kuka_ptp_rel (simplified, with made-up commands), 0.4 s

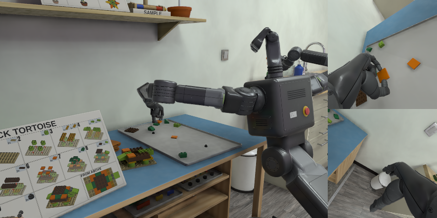R joints 68 123 -27 132 112 -66 24, 321 -388 1003, 0 0 -100, 100 0 0, 96, tips 15 -12 123, 21 106 124, 4 106 125, -13 107 122, -28 104 102. L joints 118 59 -114 82 129 -55 -53, 572 306 822, 0 0 -100, -46 89 0, 16, tips 17 -25 107, 17 -67 108, 7 -44 63, -10 -42 57, -22 -41 51. Torso joints 153. Base. Camera -657 1149 1254, 79 -57 -23, -58 -81 0

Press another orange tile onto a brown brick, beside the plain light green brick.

R: PTP_REL {A1 0.05, A2 0.02, A3 -0.04, A4 0.00, A5 0.02, A6 -0.01, A7 -0.03}
L: PTP_REL {A1 -0.92, A2 11.19, A3 3.74, A4 0.42, A5 1.12, A6 -14.53, A7 -16.98}
L: GRIP(0.5)
L: SET_little({little_x -0.5, little_y -1.2, little_z -0.5})
